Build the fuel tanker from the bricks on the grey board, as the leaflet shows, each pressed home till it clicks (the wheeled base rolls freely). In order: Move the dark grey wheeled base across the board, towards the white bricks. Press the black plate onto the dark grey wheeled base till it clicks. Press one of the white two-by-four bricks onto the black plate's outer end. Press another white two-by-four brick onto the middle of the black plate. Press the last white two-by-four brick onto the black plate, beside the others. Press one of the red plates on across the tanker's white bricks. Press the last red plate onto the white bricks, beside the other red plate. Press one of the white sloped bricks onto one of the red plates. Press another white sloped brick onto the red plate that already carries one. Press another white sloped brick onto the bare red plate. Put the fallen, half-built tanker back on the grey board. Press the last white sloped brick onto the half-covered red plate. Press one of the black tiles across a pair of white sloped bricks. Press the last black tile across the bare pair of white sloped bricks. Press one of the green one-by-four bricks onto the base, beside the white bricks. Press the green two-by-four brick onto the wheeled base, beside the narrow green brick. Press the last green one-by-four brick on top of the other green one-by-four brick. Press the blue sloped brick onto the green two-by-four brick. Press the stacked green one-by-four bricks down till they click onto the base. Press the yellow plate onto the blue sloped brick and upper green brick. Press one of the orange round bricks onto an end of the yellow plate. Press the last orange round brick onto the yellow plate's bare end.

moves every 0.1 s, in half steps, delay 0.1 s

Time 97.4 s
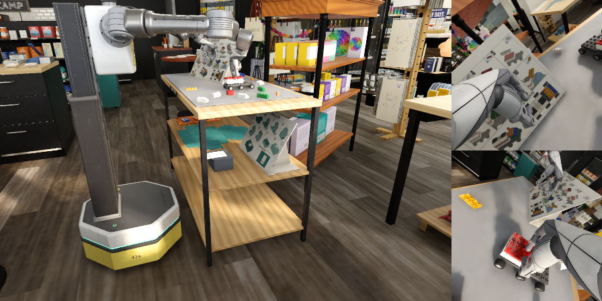C522 R515558667500600502469498595005t517537622i518568624m507549568r488547560e495493562 L477544740500600500405500469005t517465622i518434624m507453580r489457571e372479768

R499502497
R499506497
R499508497
R499508497t500507498i501493497
R499508497t500508497i501492497
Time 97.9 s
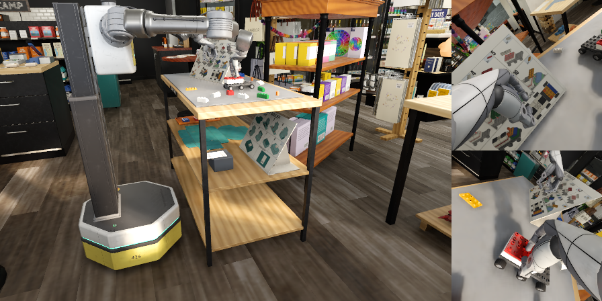C522 R515559667500600502469498595005t517537622i518568623m507549568r488547560e495494562 L477544740500600500405500469005t517465622i518434624m507453580r489457571e372479768

Rt500509497
Rt500509497
Rt500509498
Rt500507498i501494498
R497502497t500502499i500498499
R499498497t500499500i500501500
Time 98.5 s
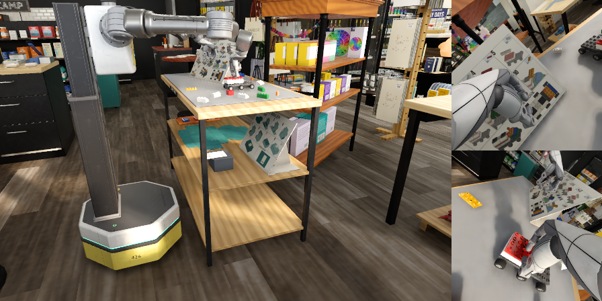C522 R515559667500600502469498595005t517537622i518567623m507549568r488547560e495494562 L477544740500600500405500469005t517465622i518434624m507453580r489457571e372479768

hold
Rt500498500
R497496495i500502500
Rt499497500i499503500
Rt499497500m500499502r500499502
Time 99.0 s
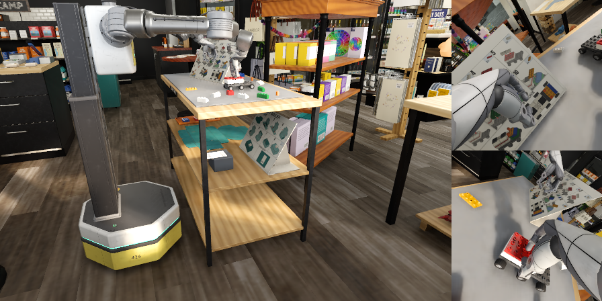C522 R515559667500600502469498595008t517535622i518569623m507549568r488547560e495494562 L477544740500600500405500469005t517465622i518434624m507453580r489457571e372479768

R498496499t500497500m500499506r500498505
R498492499497500501500t500498500m500498508r500499506
R498490499496500501500t500501500i500499500m500499510r501498509
R500492500t501504500i501496500
R501496503
